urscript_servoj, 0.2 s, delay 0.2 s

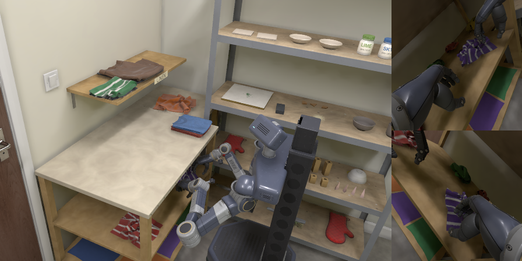R joints -7 13 23 121 24 -94 -30, 453 -191 537, 16 8 -98, 90 40 18, 39, tips 15 20 124, 21 74 125, 4 74 126, -13 74 122, -28 76 109. L joints 48 68 -97 122 32 -58 49, 442 41 551, 20 -13 -97, -81 54 -24, 40, tips 15 -19 124, 21 -74 125, 4 -75 125, -13 -75 122, -28 -77 109. Torso joints 178. Base. Camera -116 1408 1837, 31 -81 -50, -91 -40 7
servoj([-0.1273, 0.2315, 0.3952, 2.1122, 0.4160, -1.6454, -0.5219]) # right
rq_move(152) # right
set_thumb([0.015, 0.020, 0.124]) # right
set_index([0.021, 0.074, 0.125]) # right
set_middle([0.004, 0.074, 0.126]) # right
set_ring([-0.013, 0.074, 0.122]) # right
set_little([-0.028, 0.076, 0.109]) # right
servoj([0.8444, 1.1919, -1.6969, 2.1287, 0.5500, -1.0166, 0.8553]) # left
rq_move(148) # left
set_thumb([0.015, -0.019, 0.124]) # left
set_index([0.021, -0.074, 0.125]) # left
set_middle([0.004, -0.075, 0.125]) # left
set_ring([-0.013, -0.075, 0.122]) # left
set_little([-0.028, -0.077, 0.109]) # left
set_torso([0.178])
set_base([0.000, 0.000, 0.0000])

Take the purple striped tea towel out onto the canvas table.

servoj([-0.1396, 0.3276, 0.3490, 1.9444, 0.2770, -1.6527, -0.5076]) # right
set_middle([0.004, 0.073, 0.126]) # right
servoj([0.7823, 1.2909, -1.7251, 1.9226, 0.8342, -0.7614, 0.5653]) # left
rq_move(147) # left
set_index([0.021, -0.075, 0.125]) # left
